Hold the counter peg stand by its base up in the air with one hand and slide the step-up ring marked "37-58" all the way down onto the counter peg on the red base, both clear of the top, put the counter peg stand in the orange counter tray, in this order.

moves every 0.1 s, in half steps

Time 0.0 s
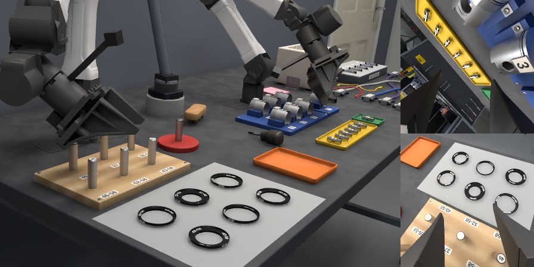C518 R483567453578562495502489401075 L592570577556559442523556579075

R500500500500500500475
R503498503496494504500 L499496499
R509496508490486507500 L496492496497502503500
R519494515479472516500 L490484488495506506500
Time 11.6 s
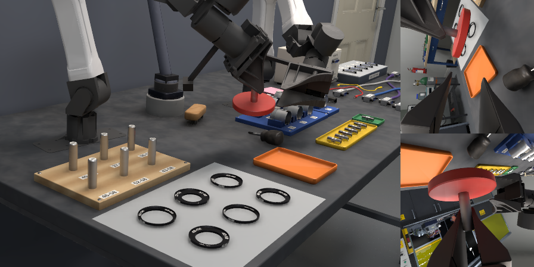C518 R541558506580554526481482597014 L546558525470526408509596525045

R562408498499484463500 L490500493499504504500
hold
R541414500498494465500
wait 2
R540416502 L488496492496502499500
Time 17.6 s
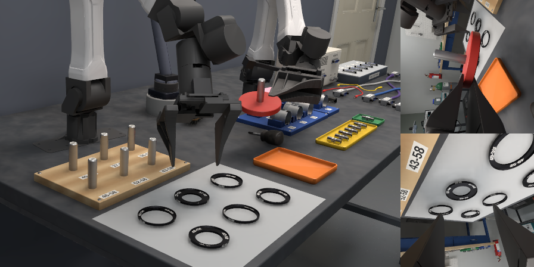C518 R506582450511582444597502522075 L538555515468513406513599509012

hold
R497510497500504503500
hold
hold
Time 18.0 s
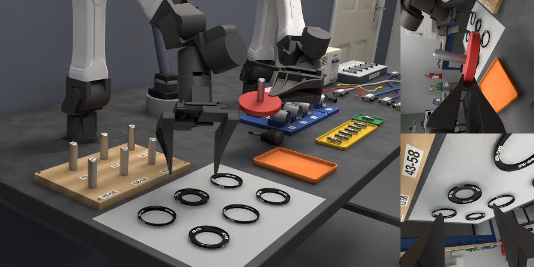C518 R506585449508582443598504519075 L538555515468513406513599509012

R497508492
R500518486500504503500
R501528482500506503500
R499532480500506503500
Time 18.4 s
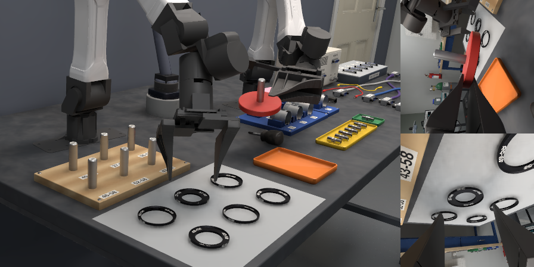C518 R506588447506582443598505517075 L538555515468513406513599509012

R499530483
R498526490
R497520497501502501500
R499516499501502501495
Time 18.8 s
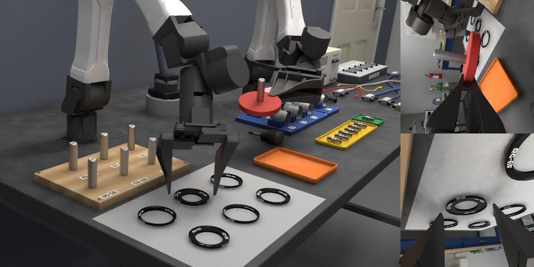C518 R506592445504582443599505515075 L538555515468513406513599509012

R499514499
R499512499
R497510500
R497510500500500500485
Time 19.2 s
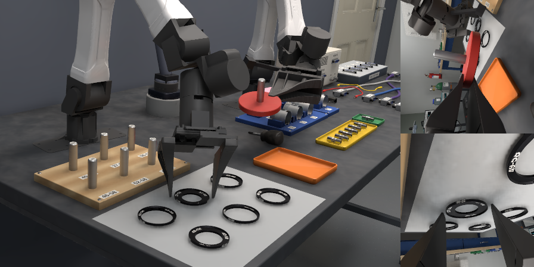C518 R506593444504582443599505515070 L538555515468513406513599509012

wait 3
R494510503502500504493
R494510503502500504504
hold
hold
R493510502
hold
hold
R494496503501494501500
R494478503503486500500
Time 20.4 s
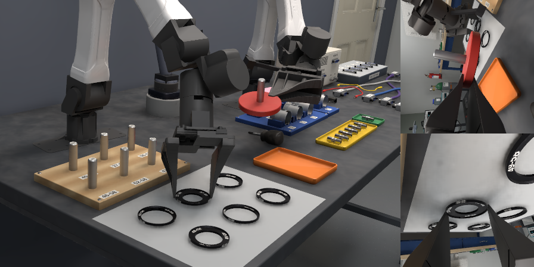C518 R506593444506582443599505516059 L538555515468513406513599509012

R502448510503470497500
R510422518503456494500
R526410533503446491500
R535416550504440490500
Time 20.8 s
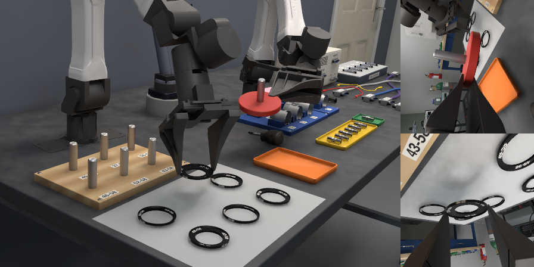C518 R508581448523583449590501543059 L538555515468513406513599509012

R537428563504438490500
R542434572504436490500
R543434577504436490500
R545432575505438489500
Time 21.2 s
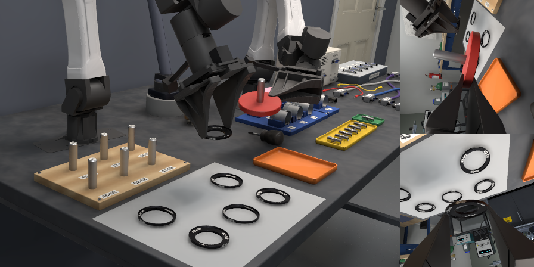C518 R516567462547582467564494577059 L538555515468513406513599509012

R543432577504438490500
R543434577504436490500
R543436579504436490500
R543442579504438490500
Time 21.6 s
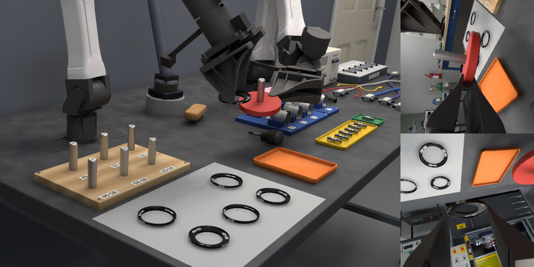C518 R525555477562578494525488596059 L538555515468513406513599509012

R543450582504436490500
R545460584505436491500
R546476585505440491500
R545490584505444491500
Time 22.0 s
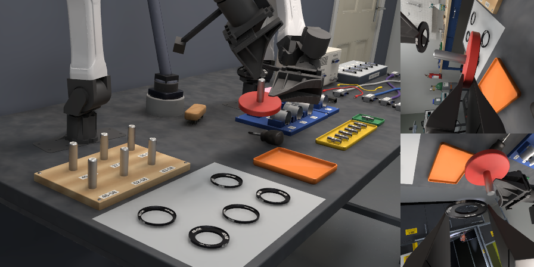C518 R534547493563574524482485597059 L538555515468513406513599509012

R535498568504456493500
R524500545501472496500
R512498522500486497500
R506498508
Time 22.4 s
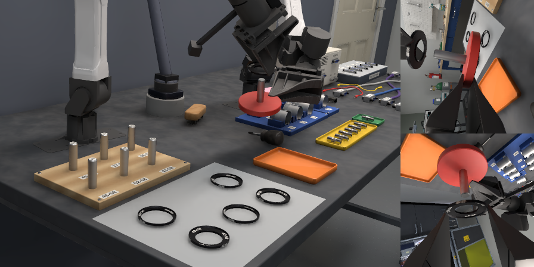C518 R539547503559571538460484590059 L538555515468513406513599509012

hold
hold
R501510501
R500522503
R502538507
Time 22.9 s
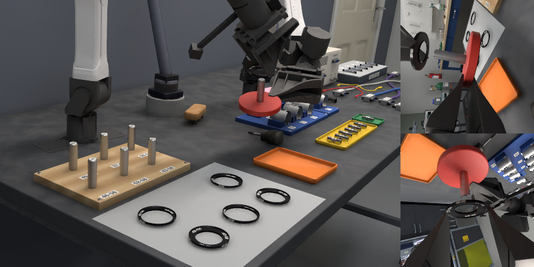C518 R539549503559571538460484590059 L538555515468513406513599509012

R500544508500500497500
R502548513
R502548513
R503542511
